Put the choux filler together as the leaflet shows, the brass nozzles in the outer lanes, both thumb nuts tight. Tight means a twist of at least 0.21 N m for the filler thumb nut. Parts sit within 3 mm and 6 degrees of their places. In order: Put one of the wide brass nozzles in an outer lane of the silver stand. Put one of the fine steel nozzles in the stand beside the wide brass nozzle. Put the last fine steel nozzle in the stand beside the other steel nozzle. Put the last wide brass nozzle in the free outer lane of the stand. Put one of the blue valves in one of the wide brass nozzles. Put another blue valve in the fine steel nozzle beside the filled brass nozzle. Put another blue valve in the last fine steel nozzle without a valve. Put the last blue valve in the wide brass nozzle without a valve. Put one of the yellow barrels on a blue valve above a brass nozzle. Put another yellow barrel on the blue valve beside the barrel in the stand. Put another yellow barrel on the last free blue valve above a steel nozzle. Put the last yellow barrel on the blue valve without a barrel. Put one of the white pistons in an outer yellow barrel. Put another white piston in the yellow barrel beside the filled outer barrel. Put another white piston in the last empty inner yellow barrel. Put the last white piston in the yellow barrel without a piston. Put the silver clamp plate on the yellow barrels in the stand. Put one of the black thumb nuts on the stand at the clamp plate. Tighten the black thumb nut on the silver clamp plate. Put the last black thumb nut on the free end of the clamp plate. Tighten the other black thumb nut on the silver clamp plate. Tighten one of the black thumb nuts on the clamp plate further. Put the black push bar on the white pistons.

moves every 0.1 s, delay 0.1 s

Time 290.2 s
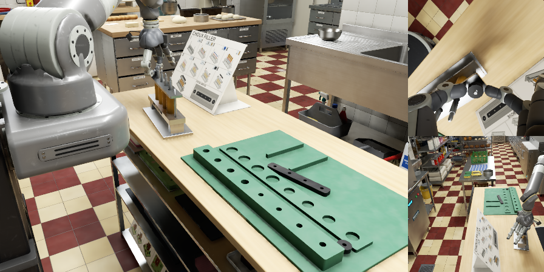C526 R450594586501600503528497596032t500471657i530622660m500527660r470623659e453497489

R501499500500500501500t500505501
Rm500495500
Rt500499499m500499499
R500500500500504500500t500502498i500502498m500494497r500498502
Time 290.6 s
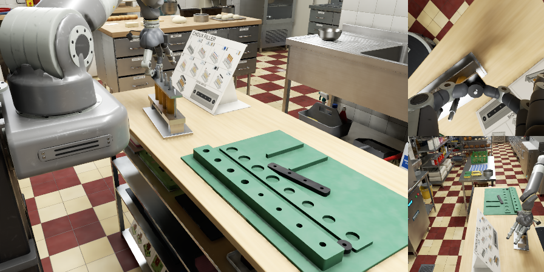C526 R451593586500600502528498596026t500474659i530621661m500523660r470624657e454497489

R501500500500522500500t500507495i500499501m500487493r500493506
R501499500499540500500t500512494i500495504m500482490e496503501
R500499499499548500500t500511495i500493505m500484492r500492506
R500499499500550500500t500511496i500492506m500484493r500492506
